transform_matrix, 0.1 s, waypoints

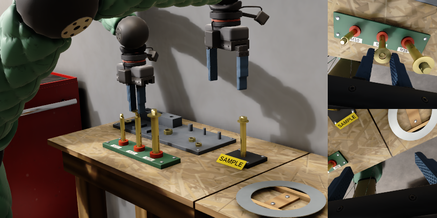R 620 -418 249, 0 0 -100, 0 -100 0, 110. L 535 -89 126, 0 0 -100, 25 -97 0, 29. Camera -20 -1440 506, 41 87 -26, 90 -44 -5
right matrix: 1.000 0.001 -0.002 0.620 0.001 -1.000 0.002 -0.418 -0.002 -0.002 -1.000 0.249; gripper: 0.110
left matrix: 0.968 0.252 0.000 0.535 0.252 -0.968 0.000 -0.089 0.000 0.000 -1.000 0.126; gripper: 0.029

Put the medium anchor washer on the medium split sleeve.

right matrix: 1.000 0.001 -0.001 0.620 0.001 -1.000 0.001 -0.418 -0.001 -0.001 -1.000 0.250
left matrix: 0.967 0.255 -0.001 0.534 0.255 -0.967 0.001 -0.088 0.000 -0.001 -1.000 0.110; gripper: 0.000
